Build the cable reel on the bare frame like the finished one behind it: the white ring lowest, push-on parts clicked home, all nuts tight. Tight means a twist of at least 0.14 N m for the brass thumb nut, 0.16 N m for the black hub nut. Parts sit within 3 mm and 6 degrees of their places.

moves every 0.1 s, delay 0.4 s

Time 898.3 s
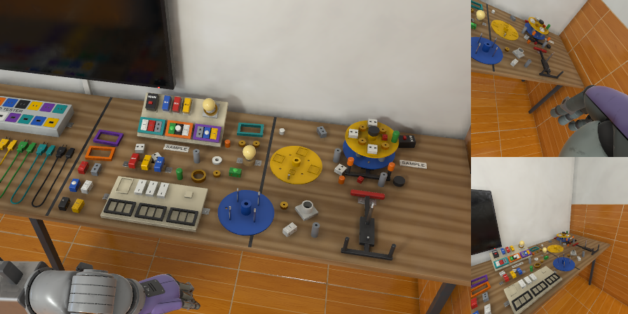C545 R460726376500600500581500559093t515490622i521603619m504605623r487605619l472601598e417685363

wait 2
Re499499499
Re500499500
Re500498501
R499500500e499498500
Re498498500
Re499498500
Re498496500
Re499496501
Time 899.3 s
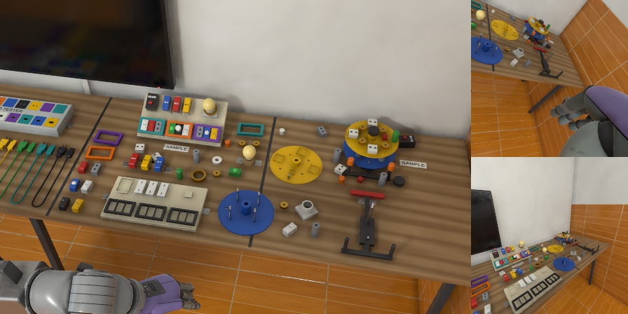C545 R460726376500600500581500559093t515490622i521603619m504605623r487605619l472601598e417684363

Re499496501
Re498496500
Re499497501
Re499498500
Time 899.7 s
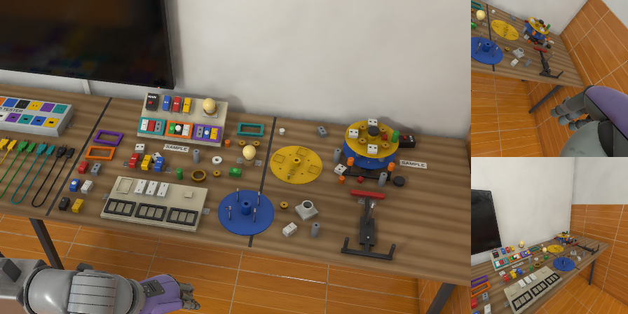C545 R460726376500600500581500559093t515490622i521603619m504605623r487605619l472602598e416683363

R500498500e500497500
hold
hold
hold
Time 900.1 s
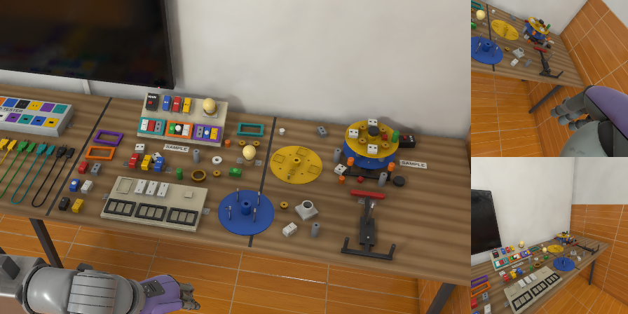C545 R460727376500600500581500559093t515490622i521603619m504605623r487605619l472602598e416682363

hold
hold
Ri499500500m500497500
Ri498500500m500484501r500487503l500496502
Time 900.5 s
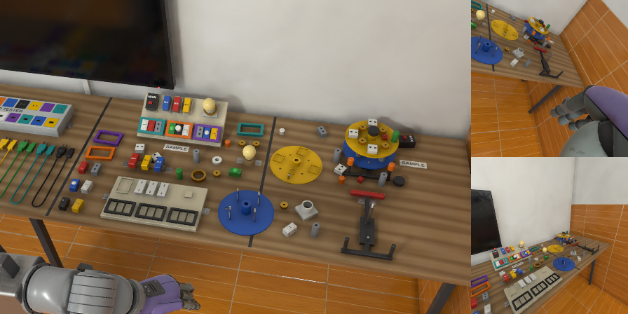C545 R460726376500600500581500559093t515490622i521603619m504605623r487605619l472602598e416681363

Ri496500500m500453490r500461499l501477507
Ri495500500m501443474r502436478l506450499
Rm503452465r503444462l509442479
Rm502475473r503466461l508455468
Rr501489480l505479475
Rm500497495r501498495l502495489
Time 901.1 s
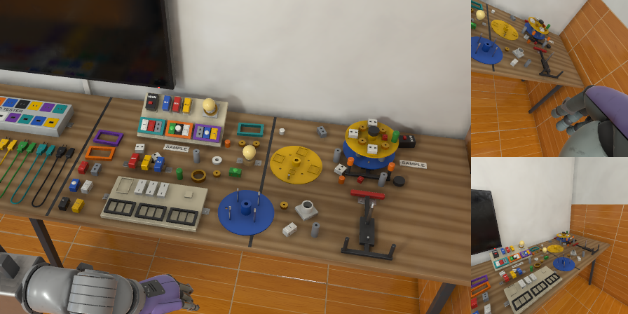C545 R460726376500600500581500559089t515490622i519603619m504585623r487590622l472595602e416681363

Rr501499497l502498496
Rl502499497 B502498502
Rr500499495l501499496 B506494506
Rr500499498 B512489510
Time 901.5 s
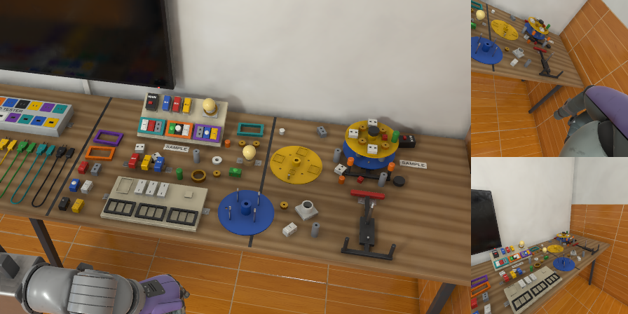C545 R460726376500600500581500559065t515490622i515603619m506537589r491533583l480534577e416681363

Rr500500498 B517484515
Rr500500499 B522480520
B527475525
B533471528
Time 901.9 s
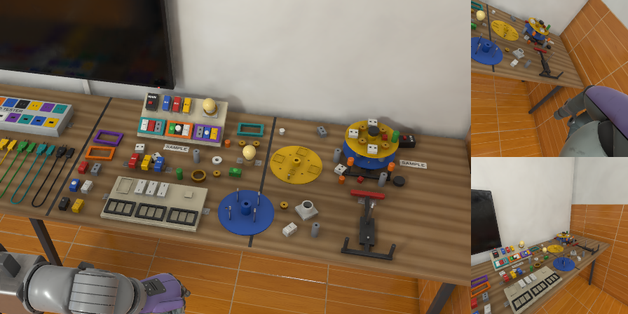C545 R461726377500600500580500560065t515490622i515603619m506536587r491532580l482532572e417681364

B537467532
B541464536
B544461540
B548459542
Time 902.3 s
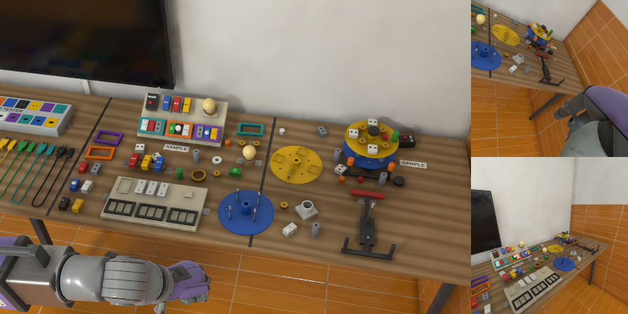C545 R473726384500600500577500564065t515490622i515603619m506536587r491532578l481532570e430681369

B552456545
B554454546
R500500501 B555452548
B555452549
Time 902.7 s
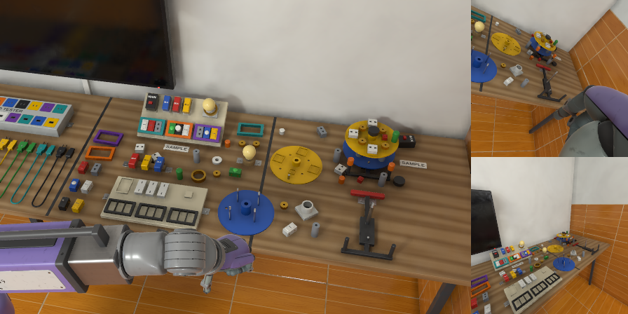C545 R494726400500600500570500572065t515490622i515603619m506536587r491532578l481532570e453681381

B556452549
B556452549
B556452549
B556452549
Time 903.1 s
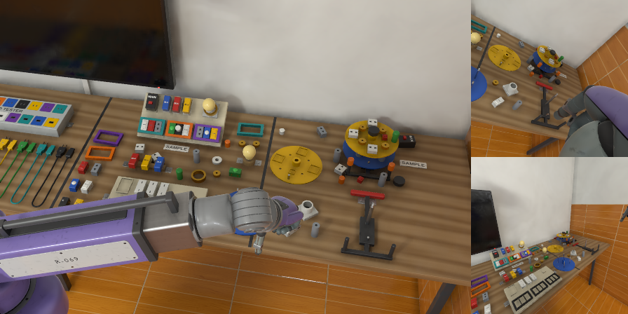C545 R517726422500600500561500579065t515490622i515603619m506536587r491532578l481532570e482681400

B554454547
B552455546
B549457543
B545460539
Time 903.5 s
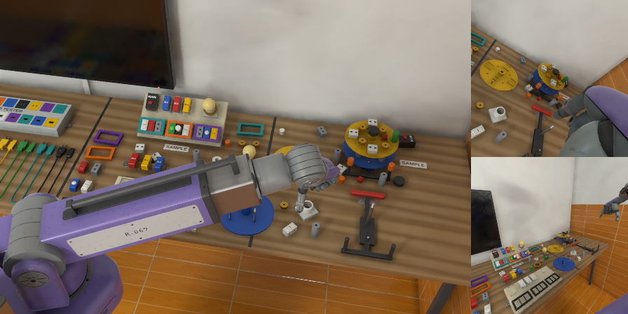C545 R540726451500600500549500587065t515490622i515603619m506536587r491532578l481532570e509681424

B541464536
B537467534
B533470530
B529474525
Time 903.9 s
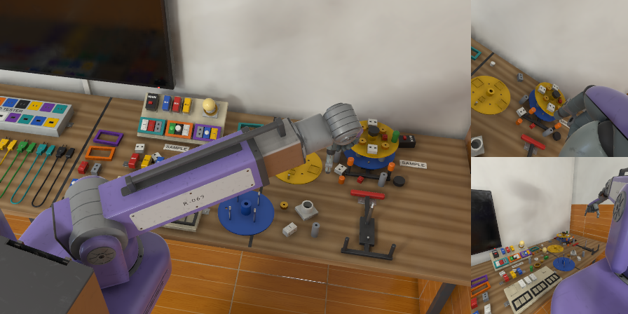C545 R559726481500600500536500593065t515490622i515603619m506536587r491532578l481532570e531681450

B524479521
B518484516
B512489512
B507493506
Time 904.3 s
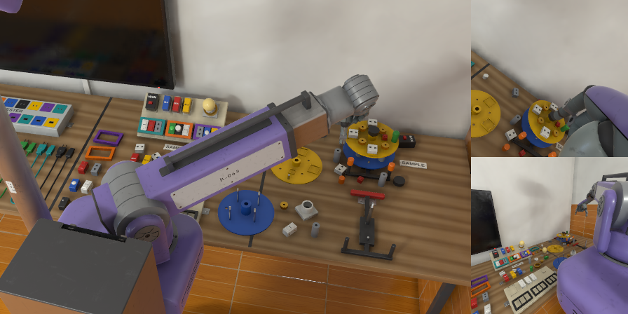C545 R570726506500600500527500596065t515490622i515603619m506536587r491532578l481532570e545681471

hold
hold
hold
hold
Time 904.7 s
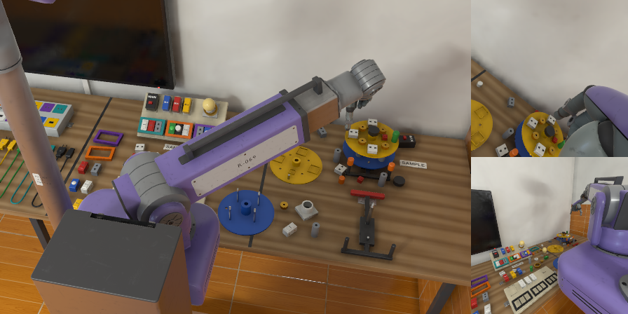C545 R575726520500600500521500598065t515490622i515603619m506536587r491532578l481532570e551681482

hold
R491499508500507500500t500503500i500498501
R482499516500515500500t500507500i500495502
R468500527500525500500t500509500i500492502
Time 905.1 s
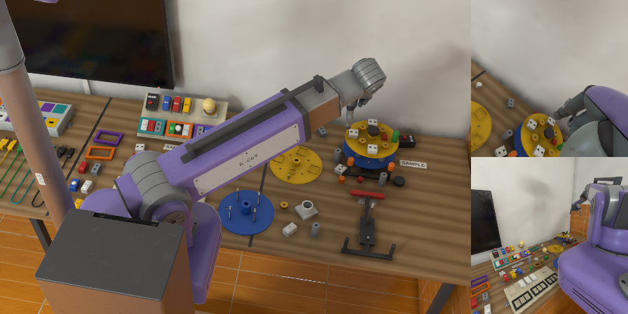C545 R575726522500600500520500598065t515490622i515603619m506536587r491532578l481532570e551681483

R460500534500532500500t500510500i500490503
R454499541501538499500t500509498i500490499
R453499544501540499500t500511490i500492495
R449499542501542499500t500511487i499492490
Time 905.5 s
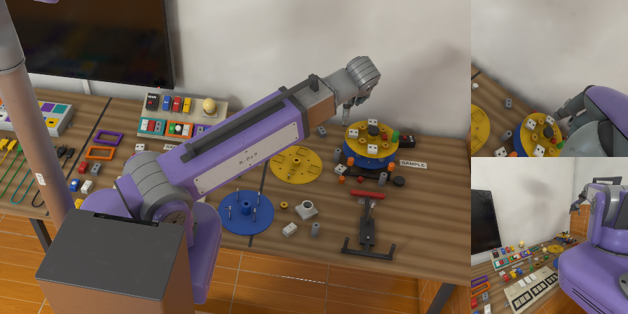C545 R574726523500600500525500597063t515492622i515602619m506536587r491532578l481532570e547681485

R444499538501543499500t500509488i500491487
R439499528501543499500t501506493i501492490
R437499521501542499500t501506496i501496493
R437499519500543499500t500501499i500500499
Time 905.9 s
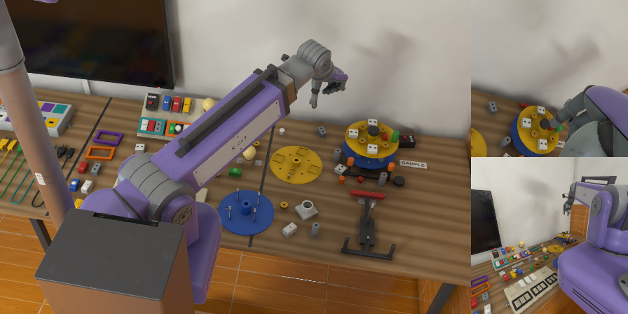C545 R557726539500600500568500573041t515506619i515589620m506536587r491532578l481532570e523682500

R439499519500543500500t500510498i501491498m500499498r500499498l501500499
R440500519500543500500t500501499i500499499m501500500r500500499l501500500
R439501517500542501500t501504499i501496499m500500499
R440504514499535501500t501497500i500503499m500501501
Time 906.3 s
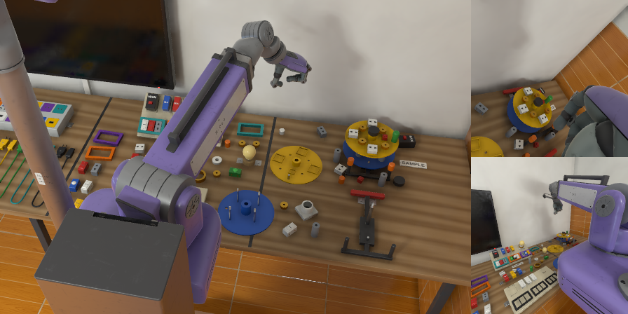C545 R538726551501600500595499532027t516515608i516579607m506536587r491532578l481532570e497682519

R441509511499526501500t500498500
R444523508499516501500
R451538505499510501500
R467553502499511502500
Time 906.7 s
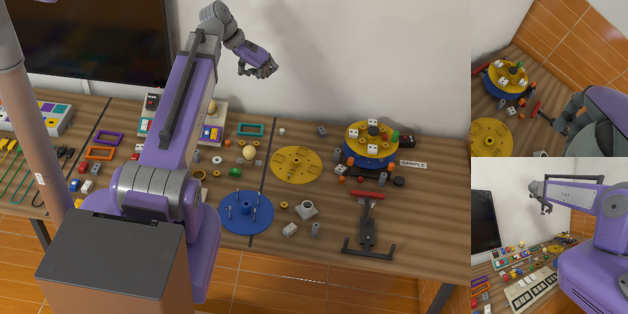C545 R511726560504600500595497470020t516521606i516576605m506536586r491531578l482532570e477682540

R482562500499515502500
R494567499500520502500
R499568499500523502500
R501568499500521502500
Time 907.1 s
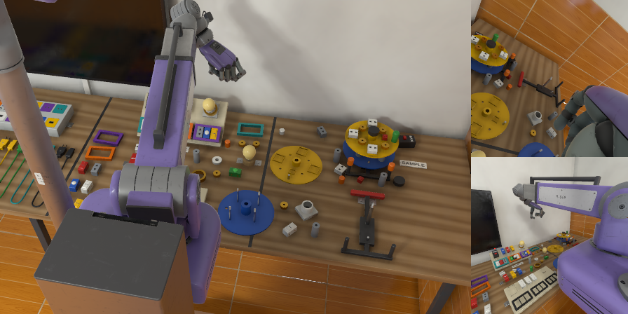C545 R492732564504600499585496448023t516519606i517577605m506536587r491532578l482532570e460689551

R501568500500516501500
R501564499500509501500
R501558499
R501547499
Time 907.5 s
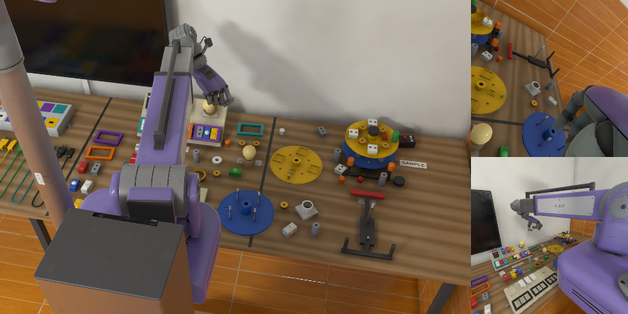C545 R484759564503600498570496428023t516519606i517578605m506537587r491532578l482532570e460709558

R501535499
R501518499
R501507499
hold
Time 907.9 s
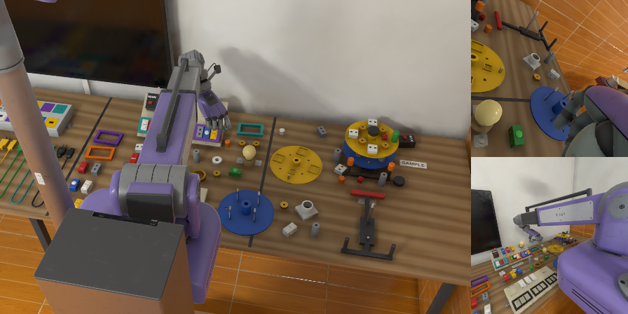C545 R484784565502600497558496418023t516519606i517578605m506537587r491532578l482532570e463730562

R500499499
hold
hold
hold
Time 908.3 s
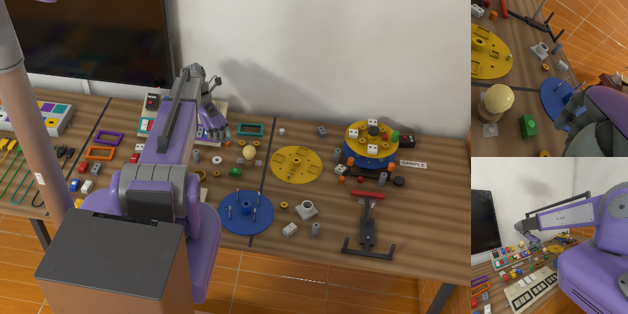C545 R484794565502600497558497419023t516519606i517578605m506537587r491532578l482532570e463738562

R501498499
hold
hold
R501499499
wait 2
R499512499503500495500
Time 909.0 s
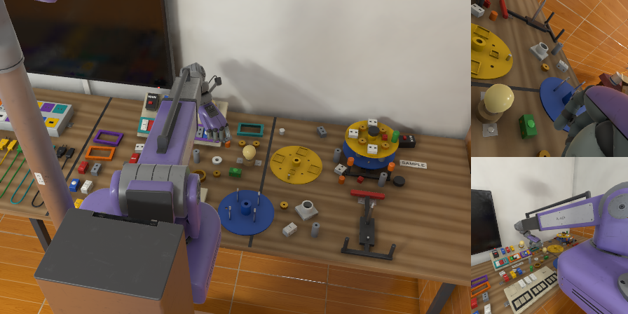C545 R484793564502600497558497419023t516519606i517578605m506537587r491532578l482532570e463738562

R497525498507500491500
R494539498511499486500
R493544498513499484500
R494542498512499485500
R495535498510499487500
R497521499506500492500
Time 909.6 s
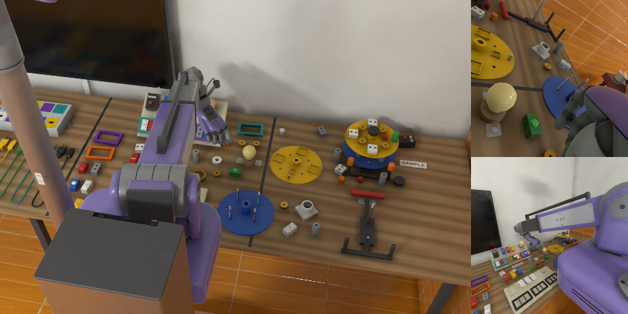C545 R484798564507600501558497418023t516519606i517578605m506537587r491532578l482532570e460742560

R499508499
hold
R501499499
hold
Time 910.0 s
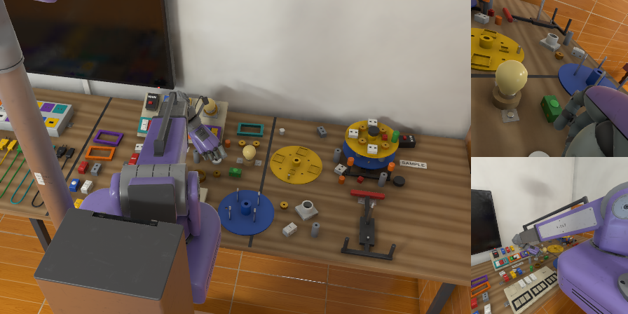C545 R482814565527595516558497419023t516519606i517578605m506537587r491532578l482532570e451758554

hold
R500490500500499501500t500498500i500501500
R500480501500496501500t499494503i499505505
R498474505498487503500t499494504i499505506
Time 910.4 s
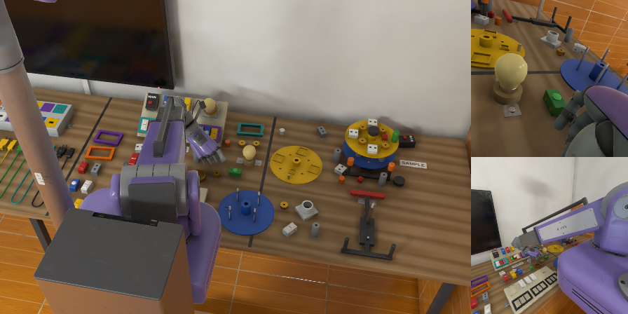C545 R482816565530594517558497419023t516519606i517578605m506537587r491532578l482532570e449760553

R496476509496478506500t499495503i499504505
R494483514493470508500
R493492516492466508500
R492501516491465507500
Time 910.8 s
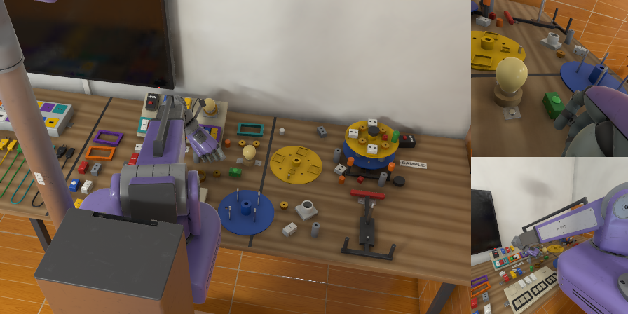C545 R482813565529594518559497420026t516517607i516579606m506537587r491532578l482532570e449757553

R493507516491467505500
R494514512493474504500
R497518507496484502500
R499513503498492501500
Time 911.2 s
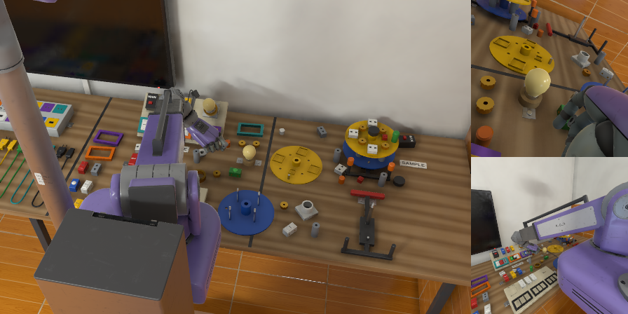C545 R479806570513598518584498445033t515512610i515583611m506537587r491532578l482532570e449750550

R500506501
hold
hold
hold
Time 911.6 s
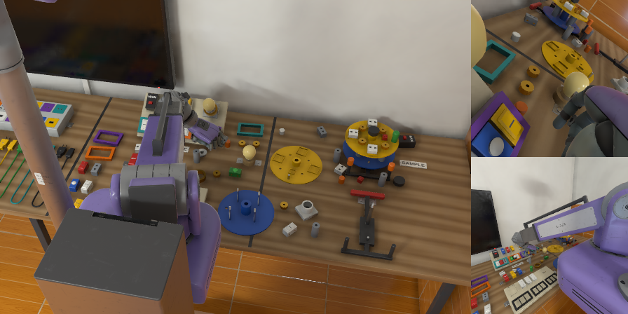C545 R477811574503599511597500477033t515512610i515583611m506537587r491532578l482532570e449752549

R502505495500501498500
R503511492500501497500
R503514492500501496500
R502512495
R502510497
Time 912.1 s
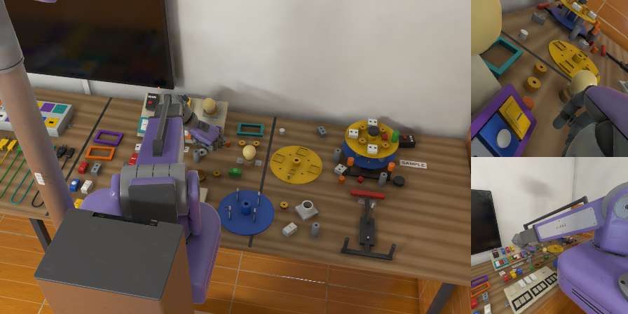C545 R477813575502599510598500480033t515512610i515583611m506537587r491532578l482532570e449753549

R501508498
R501505499499500500500
hold
hold
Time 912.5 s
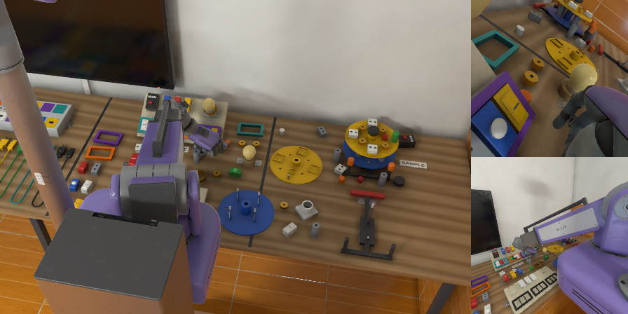C545 R477817573506599510598496479033t515512610i515583611m506537587r491532578l482532570e448758547

R505500497500503499500
R509500494500506499500t499499501
R513500492500507499500
R513500491500507500500t499500501
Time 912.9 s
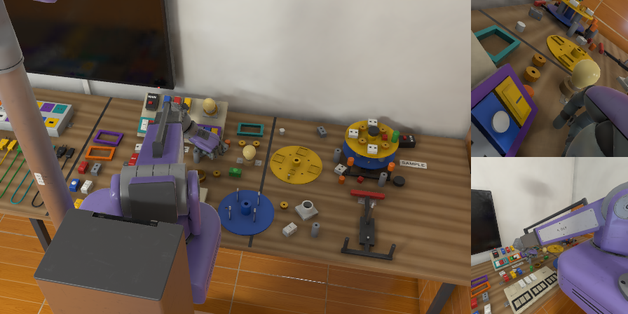C545 R477819572506599509598496479032t515512609i515583611m506537587r491532578l482532570e448760547

R513500491500508500500
R513500491500508499500
R513500492500508499500
R513500492500508499500
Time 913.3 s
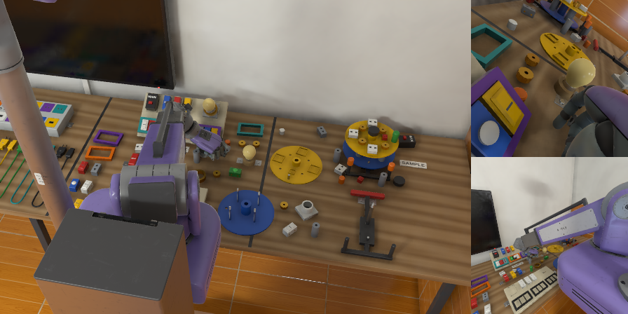C545 R480819571507599509596495473033t515512610i515583611m506537587r491532578l482532570e450760547

R513501492499509500500
R513500492499508500500
R510498493500506500500
R507495495500504499500
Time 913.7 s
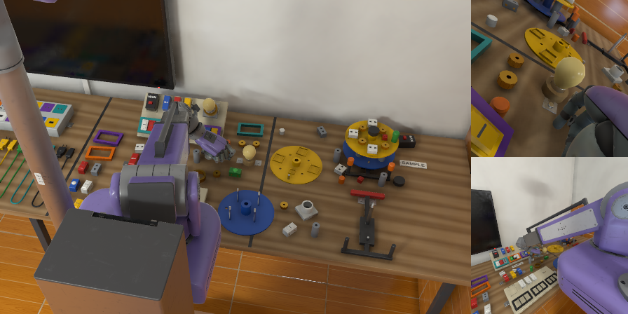C545 R485819567508599509593495464033t515512610i515583611m506537587r491532578l482532570e453760547

R504490497t500501500
R502486499
R501489499
hold
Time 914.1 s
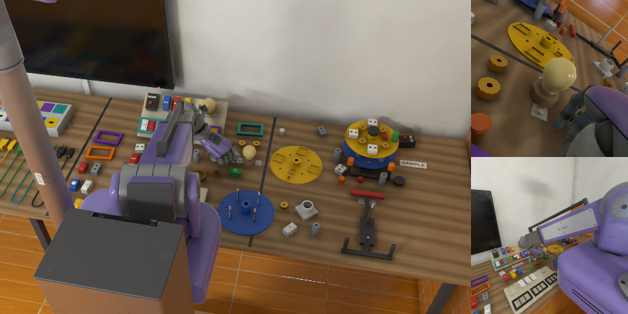C545 R489819565509599507589496455033t515512610i515583611m506537587r491532578l482532570e457760547

hold
hold
R497493501502502499500t501503497i500496495
R493489503506504498500t502505496i501495494
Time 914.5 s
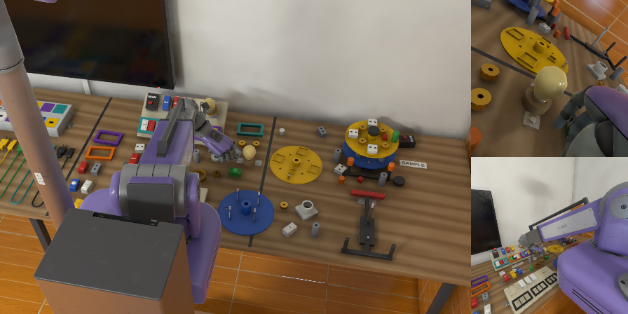C545 R490815564510599507588495453033t515512610i515583611m506537587r491532578l482532570e458756547

R484491507512508495500i501495495
R477499509517512492500t500502500i500497500
R479508508515511493500t501513497i502487495m500499497r500499497l501500498
R487513505510507495500t500503499i501497499m500499500r500499500l500501500
R495510502t500499499i500502500m500500501r500500501l500501501
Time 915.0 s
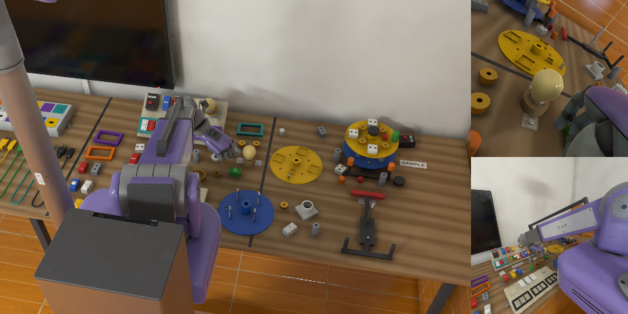C545 R489813565511599510587495451028t516515608i516580607m506537587r491532578l482532570e457755547

R499505500i499507502
hold
hold
hold
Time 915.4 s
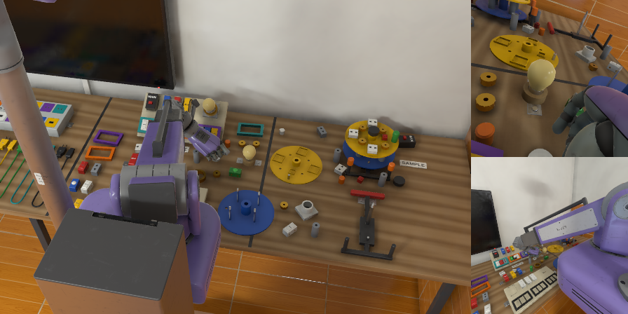C545 R482814568522594525580497440014t517524606i517570603m506536585r492531577l482532569e448758547

R501507500
R501515500
R501518500
R500513500
R500507499
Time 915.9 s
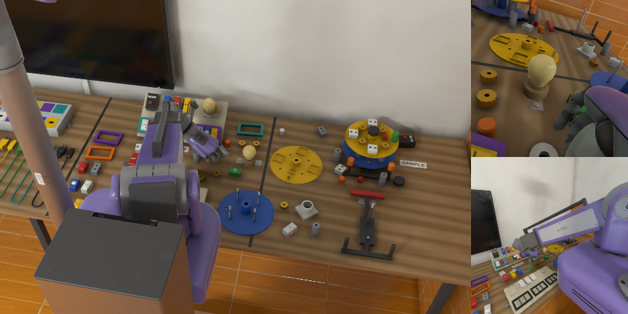C545 R481816569523594526579497439023t516519606i517577605m506536587r492531579l482533570e447760547

hold
hold
hold
R501501500t499503499i500496500
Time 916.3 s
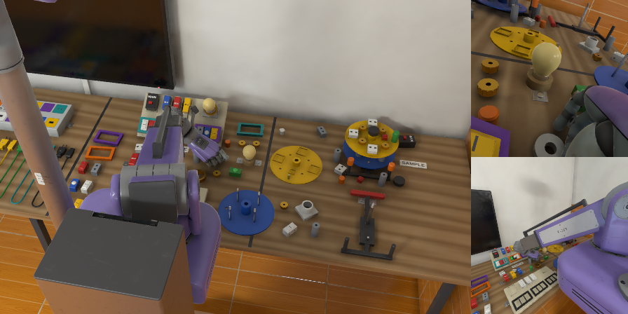C545 R481821569523594526579497439023t516519606i517577605m506536587r492531579l482533570e447765548

R501500500t499505498i500495500
Ri501495500
Rt500505499i501495500
Rt501504500i501495500
Rt501504500i500495500
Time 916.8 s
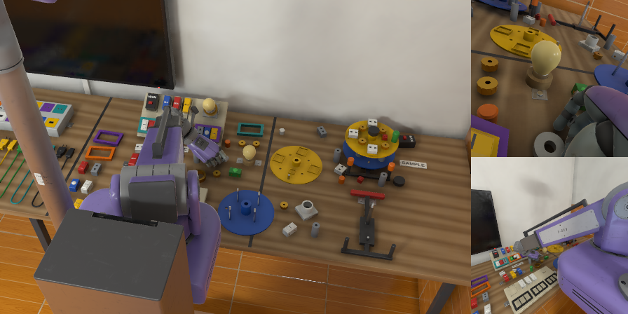C545 R481821569523594526579498439022t517519606i517577605m506536587r492531579l482533570e447765547

Rt500501500i500498500
Rt500500499i500498499m500500498r500499498l501500499
Rm500499496r500499496l501499497
Rt500502499i500497498m500498496
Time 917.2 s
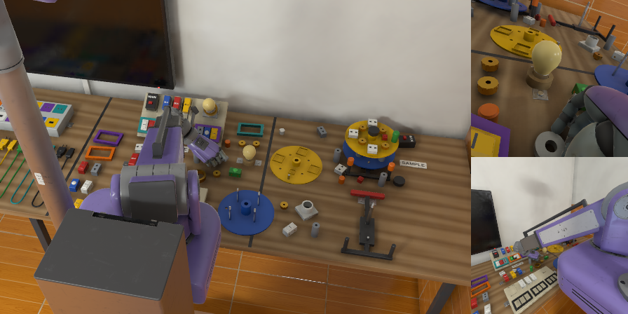C545 R481822569523594526579497439014t517525604i518571605m506536587r492531579l482533570e447765548

Ri500497499m500498496r500499496l501499497
Rm500499497r500499496
Rl501500498
Rm500500498r500500497
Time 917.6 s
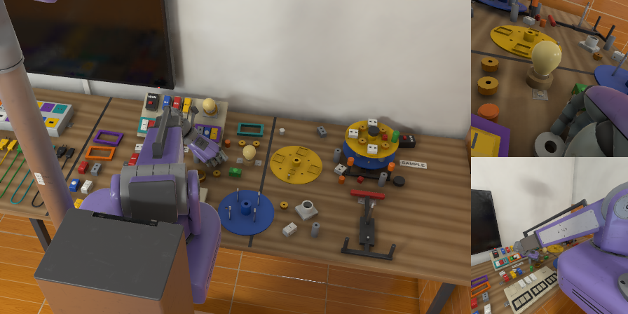C545 R481821569523594526579497439013t517525604i517569606m506536586r492531578l482533570e447765548

hold
R501493499
R501482499
R502467499
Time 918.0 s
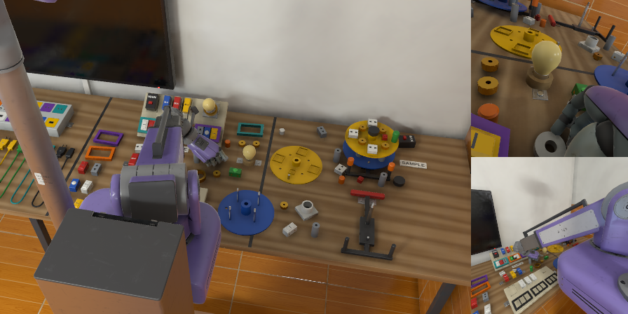C545 R481821569523594526579497439011t517526604i517569605m506534581r492530574l482531566e447765548

R503453500500499500500
R512444499500497500500
R524440498500495500500
R541449495500492500500
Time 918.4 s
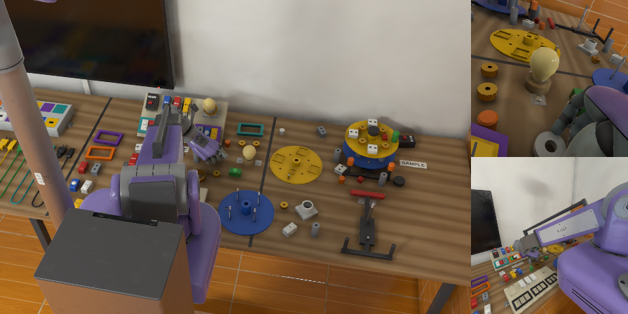C545 R481819569523594526579497439011t517526604i517569605m506534580r492530572l483531565e447762548

R555463492500488500500
R565480488501486500500
R569491485501485499500
R570497481501485499500
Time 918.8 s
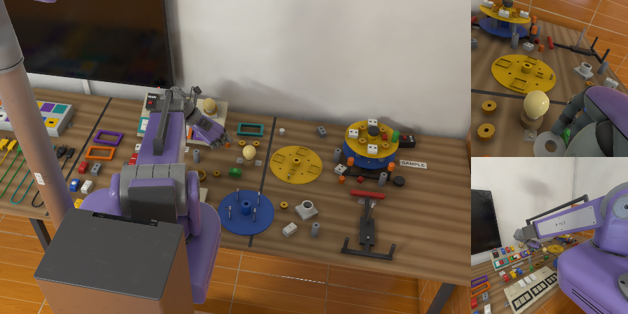C545 R485800568522594526581497442011t517526604i517569605m506534580r492530572l483531565e451746545

R570499478500484499500
R569499475500485499500
R569499474501485499500
R568500473501485499500
